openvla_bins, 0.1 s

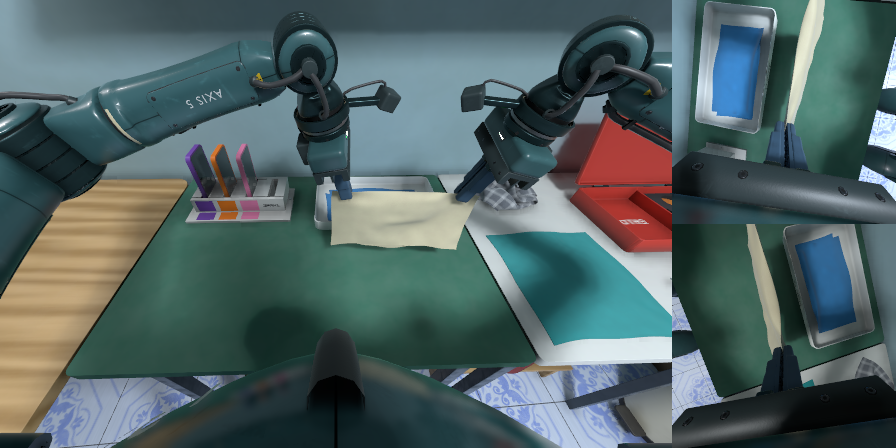R 216 -53 413, -24 55 80, 5 -81 58, 2. L 16 -58 421, 24 58 78, -4 81 -58, 2. Base. Head 0 45. Camera 441, 0 -71 -71

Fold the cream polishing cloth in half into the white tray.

128 114 142 136 127 128 0 127 115 142 138 127 128 13 128 128 128 128 128
